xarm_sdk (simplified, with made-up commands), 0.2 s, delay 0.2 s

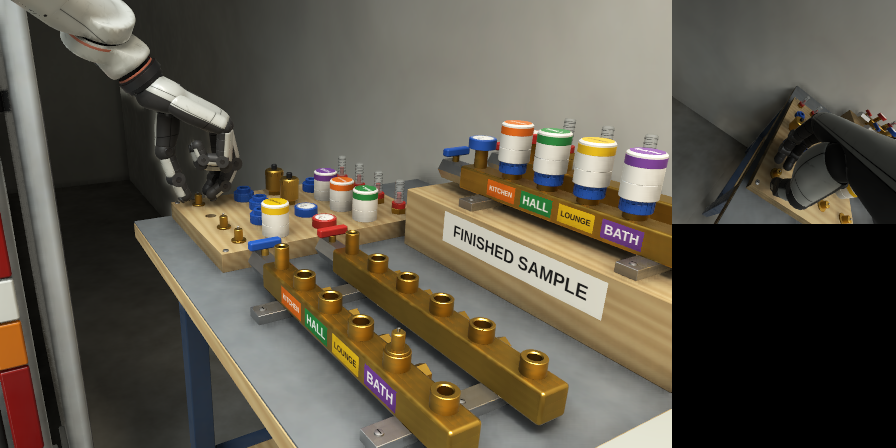R 603 186 917, -1 0 -100, 98 -19 -1, 22, tips 21 44 177, 33 88 178, 9 88 178, -14 57 93, -31 56 85. Base. Camera 153 -672 1202, 62 70 -34, 75 -66 2
arm.set_servo_cartesian([603.3, 186.3, 917.2, -179.5, 0.3, 78.9])
arm.set_gripper_position(139)
arm.move_thumb(20.9, 44.4, 176.8)
arm.move_index(33.1, 88.4, 177.6)
arm.move_middle(9.0, 87.6, 177.9)
arm.move_ring(-14.4, 56.7, 93.3)
arm.move_little(-30.6, 55.5, 84.9)
base.move(0.0, 0.0, 0.0)

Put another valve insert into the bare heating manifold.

arm.set_servo_cartesian([603.5, 186.1, 913.2, -179.6, 0.2, 78.9])
arm.set_gripper_position(96)
arm.move_thumb(20.9, 50.4, 176.8)
arm.move_index(34.2, 85.4, 178.6)
arm.move_middle(9.0, 82.6, 177.9)
arm.move_ring(-14.1, 56.2, 92.5)
arm.move_little(-29.8, 55.5, 84.1)
base.move(0.1, 0.0, 0.0)
